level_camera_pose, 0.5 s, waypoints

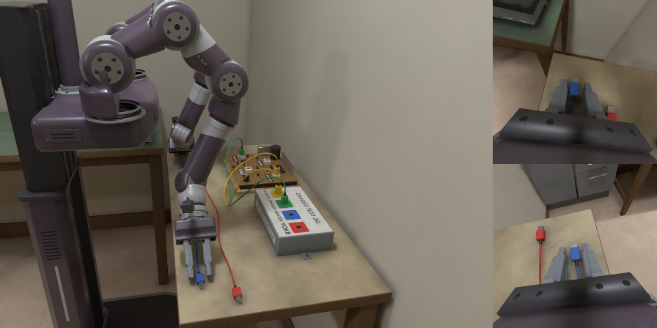R -85 583 662, 18 64 -75, -98 2 -22, 30. L -237 585 1353, -15 65 75, 98 -1 20, 30. Base. Camera 605, 2 42 91, 100 -4 0
R479646416518564425402502478030 L441646588485565575598499520030 B500500500

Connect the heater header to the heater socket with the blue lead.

R479647416518564426402502478030 L441647588485564575598499520030
